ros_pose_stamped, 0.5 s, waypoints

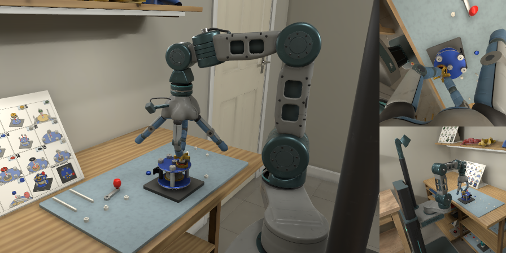R 423 -61 140, 0 0 -100, 44 -90 0, 16, tips 0 -18 157, 123 0 139, 0 18 157, -124 0 138. Base. Camera -105 641 507, 55 -77 -32, -81 -58 2
pose: {position: {x: 0.4226, y: -0.0608, z: 0.1400}, orientation: {x: 0.974, y: 0.226, z: 0.002, w: 0.001}}
gripper: {position: 0.0162}
thumb: {thumb_x: 0.0000, thumb_y: -0.0175, thumb_z: 0.1572}
index: {index_x: 0.1234, index_y: 0.0000, index_z: 0.1387}
middle: {middle_x: 0.0000, middle_y: 0.0177, middle_z: 0.1573}
ring: {ring_x: -0.1238, ring_y: 0.0000, ring_z: 0.1383}
base: {forward: 0.0000, left: 0.0000, turn_left: 0.000}

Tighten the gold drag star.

pose: {position: {x: 0.4186, y: -0.0583, z: 0.1399}, orientation: {x: 0.703, y: 0.711, z: 0.000, w: 0.002}}
gripper: {position: 0.0165}
thumb: {thumb_x: 0.0000, thumb_y: -0.0176, thumb_z: 0.1572}
index: {index_x: 0.1241, index_y: 0.0000, index_z: 0.1388}
middle: {middle_x: 0.0000, middle_y: 0.0176, middle_z: 0.1575}
ring: {ring_x: -0.1241, ring_y: 0.0000, ring_z: 0.1380}
